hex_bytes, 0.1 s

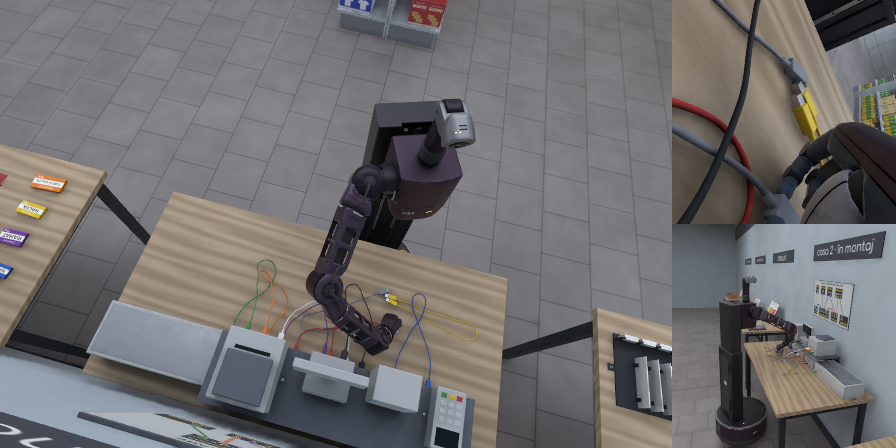R 277 1408 268, 36 93 -12, 30 1 95, 6, tips 14 23 91, 17 48 92, 6 36 55, -8 34 50, -18 33 45. Base. Camera 2210, 5 90 43, 100 -6 0

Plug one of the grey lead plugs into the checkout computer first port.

7F47DC7F98D975F9CCFFF80080080080080080080080D7ED80180C7ED800800800800800800
